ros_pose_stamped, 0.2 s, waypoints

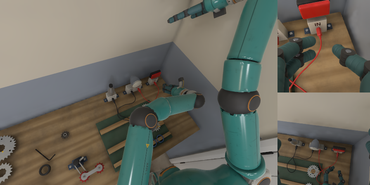R 647 -156 528, 60 29 -75, 36 -93 -8, 126, tips 0 -75 146, 12 74 147, -12 74 147. L 572 -207 138, 77 -2 -64, -10 -99 -8, 24, tips 0 21 145, 12 -20 147, -12 -20 147. Camera 258 215 771, 43 -31 -85, -35 -92 16
right_pose: {position: {x: 0.6468, y: -0.1564, z: 0.5278}, orientation: {x: -0.921, y: -0.157, z: -0.342, w: 0.101}}
right_gripper: {position: 0.1261}
right_thumb: {thumb_x: 0.0000, thumb_y: -0.0749, thumb_z: 0.1456}
right_index: {index_x: 0.0115, index_y: 0.0736, index_z: 0.1467}
right_middle: {middle_x: -0.0115, middle_y: 0.0736, middle_z: 0.1467}
left_pose: {position: {x: 0.5717, y: -0.2067, z: 0.1376}, orientation: {x: -0.905, y: 0.060, z: -0.422, w: 0.015}}
left_gripper: {position: 0.0239}
left_thumb: {thumb_x: 0.0000, thumb_y: 0.0213, thumb_z: 0.1453}
left_index: {index_x: 0.0115, index_y: -0.0197, index_z: 0.1466}
left_middle: {middle_x: -0.0115, middle_y: -0.0197, middle_z: 0.1467}

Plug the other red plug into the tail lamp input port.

right_pose: {position: {x: 0.6469, y: -0.1562, z: 0.5277}, orientation: {x: -0.921, y: -0.156, z: -0.342, w: 0.100}}
left_pose: {position: {x: 0.5658, y: -0.2081, z: 0.1426}, orientation: {x: -0.905, y: 0.059, z: -0.421, w: 0.016}}
left_thumb: {thumb_x: 0.0000, thumb_y: 0.0217, thumb_z: 0.1455}
left_index: {index_x: 0.0115, index_y: -0.0198, index_z: 0.1465}
left_middle: {middle_x: -0.0115, middle_y: -0.0198, middle_z: 0.1467}
